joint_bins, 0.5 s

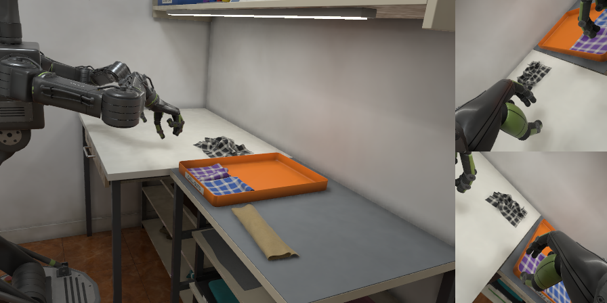R joints 82 45 -84 121 42 -76 68, 496 -130 943, 15 0 -99, 97 19 15, 36, tips 15 21 125, 24 72 125, 6 72 125, -10 40 66, -21 40 60. L joints 66 42 -67 122 38 -83 58, 490 101 942, 14 1 -99, -97 22 -13, 36, tips 15 -21 124, 23 -72 126, 6 -73 126, -10 -40 66, -21 -39 59. Torso joints 385. Base. Camera 101 -1420 1318, 42 86 -30, 91 -42 7

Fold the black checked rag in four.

127 136 129 133 128 132 127 96 128 128 128 128 128 128 128 128 128 128 128 128 128 128 128 131 122 126 129 126 121 131 96 128 128 128 128 128 128 128 128 128 128 128 128 128 128 128 128 154 201 128
